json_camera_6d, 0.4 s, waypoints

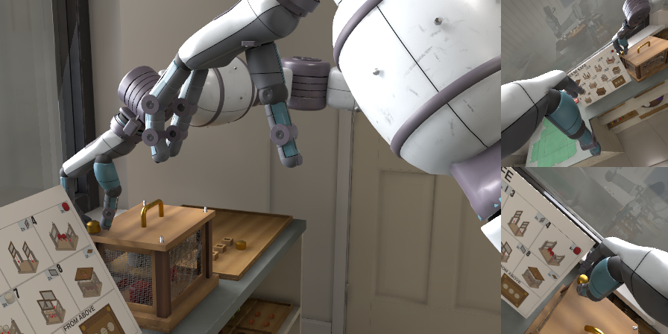R -288 96 1139, 4 97 23, -99 0 14, 20, tips 22 36 153, 34 78 155, 9 76 154. L -26 -22 678, 0 98 22, 94 8 -32, 119, tips 21 14 152, 30 -130 154, 6 -130 154. Base. Camera 543, 0 -97 -23
{"right": {"position": [-0.288, 0.096, 1.139], "rotation": [-0.134, 0.233, -0.963, -0.990, 0.005, 0.139], "gripper": 0.020, "thumb": [0.022, 0.036, 0.153], "index": [0.034, 0.078, 0.155], "middle": [0.009, 0.076, 0.154]}, "left": {"position": [-0.026, -0.022, 0.678], "rotation": [0.329, -0.207, 0.921, 0.944, 0.075, -0.321], "gripper": 0.119, "thumb": [0.021, 0.014, 0.152], "index": [0.030, -0.130, 0.154], "middle": [0.006, -0.130, 0.154]}, "base": [0.000, 0.000, 0.000]}

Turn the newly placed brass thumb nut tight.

{"right": {"position": [-0.288, 0.097, 1.137], "rotation": [-0.530, 0.195, -0.825, -0.847, -0.086, 0.524], "gripper": 0.003, "thumb": [0.023, 0.047, 0.151], "index": [0.033, 0.073, 0.153], "middle": [0.009, 0.073, 0.152]}, "left": {"position": [-0.026, -0.021, 0.677], "rotation": [0.329, -0.206, 0.921, 0.944, 0.075, -0.321], "gripper": 0.119, "thumb": [0.021, 0.014, 0.152], "index": [0.030, -0.130, 0.154], "middle": [0.006, -0.130, 0.154]}, "base": [0.000, 0.000, 0.000]}
